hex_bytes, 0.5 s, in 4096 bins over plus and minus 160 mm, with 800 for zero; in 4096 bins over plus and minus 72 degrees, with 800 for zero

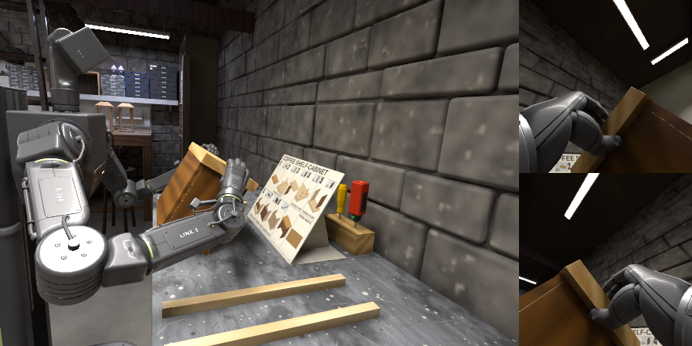R -81 148 792, -23 4 97, 33 -94 12, 23, tips 16 19 104, 17 56 105, 3 54 105, -11 53 101, -23 52 92. L -190 148 1100, 44 5 -90, -34 93 -12, 23, tips 16 -19 105, 18 -56 106, 4 -54 105, -11 -53 102, -24 -51 92. Base. Camera 406, 1 19 98, 100 -5 0

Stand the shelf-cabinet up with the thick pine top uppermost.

93E80F7D17D17F2654E3D7EB7FF8007FB82780D8018017F180C7F98018008008009457F27D883C7FD9AFE5B7F27FE7FF7FB7C98227FE8017FA80A7FA80D800800800800800800
